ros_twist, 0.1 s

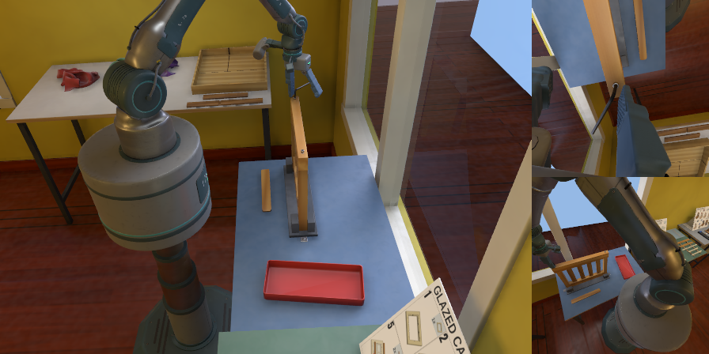R 465 393 361, 0 1 -100, -88 48 1, 90. Camera 382 -1001 1119, -2 77 -64, 100 -2 -6

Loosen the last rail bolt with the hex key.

twist: {linear: {x: -0.075, y: -0.098, z: 0.001}, angular: {x: -0.03, y: -0.01, z: -0.05}}
gripper: {position: 0.090}
